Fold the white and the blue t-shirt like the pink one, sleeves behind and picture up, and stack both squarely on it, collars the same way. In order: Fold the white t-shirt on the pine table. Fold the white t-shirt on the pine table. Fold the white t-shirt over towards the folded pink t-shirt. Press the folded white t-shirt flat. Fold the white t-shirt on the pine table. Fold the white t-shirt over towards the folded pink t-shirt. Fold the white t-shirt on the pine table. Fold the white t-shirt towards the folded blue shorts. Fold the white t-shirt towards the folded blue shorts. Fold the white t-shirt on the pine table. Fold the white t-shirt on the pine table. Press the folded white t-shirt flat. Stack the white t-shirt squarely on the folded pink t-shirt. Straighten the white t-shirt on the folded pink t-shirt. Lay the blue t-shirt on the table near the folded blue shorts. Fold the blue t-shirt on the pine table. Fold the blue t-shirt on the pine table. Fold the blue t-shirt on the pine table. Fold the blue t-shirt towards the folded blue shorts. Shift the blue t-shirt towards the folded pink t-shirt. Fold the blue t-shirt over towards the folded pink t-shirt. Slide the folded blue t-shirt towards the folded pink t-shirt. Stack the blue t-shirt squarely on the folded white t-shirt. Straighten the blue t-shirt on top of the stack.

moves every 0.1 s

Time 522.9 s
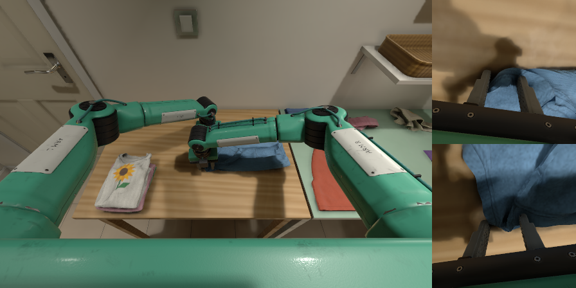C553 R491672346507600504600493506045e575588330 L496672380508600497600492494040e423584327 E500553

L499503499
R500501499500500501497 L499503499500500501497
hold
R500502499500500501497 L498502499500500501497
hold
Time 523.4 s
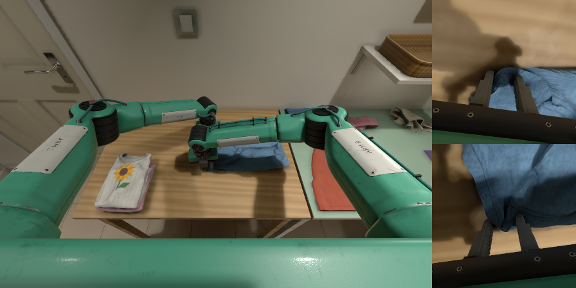C553 R491672346507600504600493506035e575588330 L496672380508600497600492495031e423584327 E500553

R499502499500500501497
L498503499
R499502499500500500496 L498503499499500501495
hold
hold
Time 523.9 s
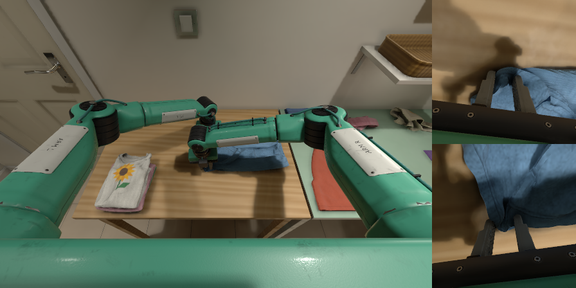C553 R491672346508600504600492506029e574588330 L496672380508600496600492495026e423585327 E500553

R500501499
R500501499500500501494 L498502499500500501495
R500502499
L497503499
hold
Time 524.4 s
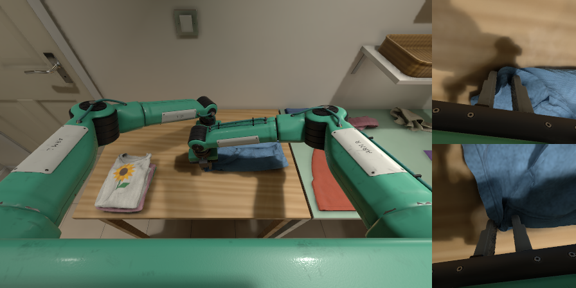C553 R491672346507600504600493506024e575588330 L496672380508600496600492494022e423584327 E500553

R500502499500500501494 L498503499500499501495
hold
L498502499
hold
R500502499499500500494 L498503499500500501495
hold
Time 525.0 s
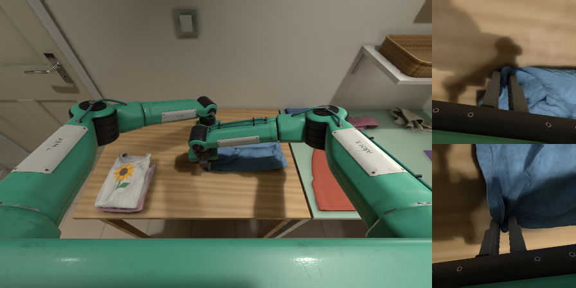C553 R491672346507600504600493506014e575588330 L496672380508600496600492495013e423584327 E500553

R500502499500500500497
hold
R500502499500500500497 L498502499500500501495
hold
R500502500500500501497
